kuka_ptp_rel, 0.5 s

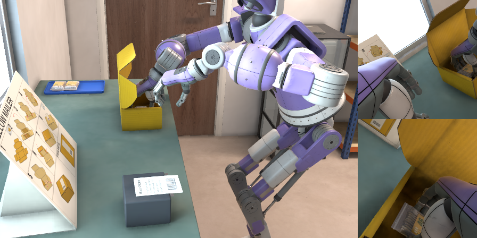R joints 103 13 -79 98 36 -91 77, 548 61 859, 0 0 -100, 100 2 0, 43, tips 15 16 124, 21 74 125, 4 75 125, -13 74 121. L joints 71 91 -30 127 89 -49 22, 465 268 994, 11 -22 -97, -93 32 -17, 35, tips 15 -22 124, 21 -71 125, 4 -72 125, -13 -72 122. Torso joints 355. Base. Camera 613 1393 1480, -14 -89 -44, -99 14 2

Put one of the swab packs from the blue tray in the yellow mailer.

R: PTP_REL {A1 -1.36, A2 0.02, A3 -1.10, A4 -0.64, A5 -1.48, A6 1.43, A7 0.50}
R: GRIP(45.8)
R: SET_thumb({thumb_x 0.0, thumb_y -11.0, thumb_z 1.5})
R: SET_index({index_x 0.3, index_y 8.0, index_z 0.9})
R: SET_middle({middle_x -0.3, middle_y 4.3, middle_z 0.6})
R: SET_ring({ring_x 0.0, ring_y 1.9, ring_z 0.2})
L: GRIP(34.7)
